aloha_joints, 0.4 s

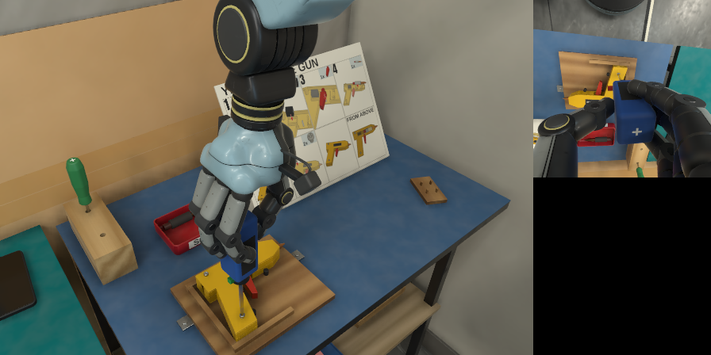R joints 32 18 28 123 -3 39 -92, 579 -39 980, 4 12 -99, 4 99 12, 36, tips 0 -21 174, 30 16 175, 0 38 179, -30 15 176. Torso joints 473. Camera 233 230 1407, 59 -53 -60, -67 -74 -1
[0.565, 0.323, 0.489, 2.151, -0.046, 0.677, -1.597, 0.23, 0.000, -0.021, 0.174, 0.030, 0.016, 0.175, 0.000, 0.038, 0.179, -0.030, 0.015, 0.176, 0.473]

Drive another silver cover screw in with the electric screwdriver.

[0.560, 0.340, 0.484, 2.159, -0.056, 0.653, -1.592, 0.13, 0.000, -0.005, 0.167, 0.030, 0.012, 0.174, 0.000, 0.016, 0.175, -0.030, 0.011, 0.174, 0.472]
